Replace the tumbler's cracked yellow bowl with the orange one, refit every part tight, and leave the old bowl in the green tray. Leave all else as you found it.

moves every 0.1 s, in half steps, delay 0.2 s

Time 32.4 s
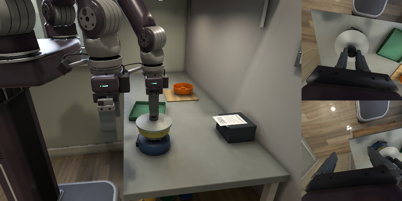C525 R480566347500600500494500600094e457443357 L503580391500600500484500599027e466475423

L497502502499392498500
L497502502499392498500
L497502502499390498500
L497500502499390498500
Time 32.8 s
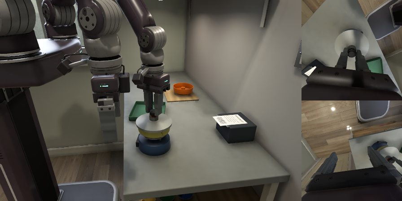C525 R480566347500600500494500600094e457443357 L503580391500600500411500546027e465475423

L497500502499392498500
L498498501499390498500
L498498501499398498500
L498498501499436498500
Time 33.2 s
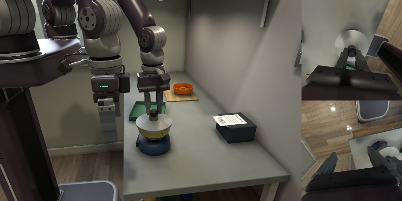C525 R480566347500600500494500600094e457443357 L503580391500600500403500475027e465475423

hold
hold
hold
L497498502499500498513
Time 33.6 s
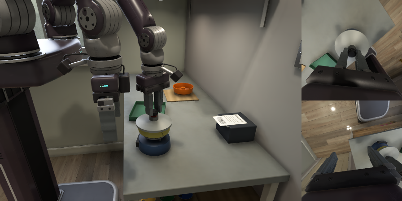C525 R480566347500600500494500600094e457443357 L503580391500600500420500440027e465475423

hold
L498498501
hold
L498498501500524500500
L498498501500570500500
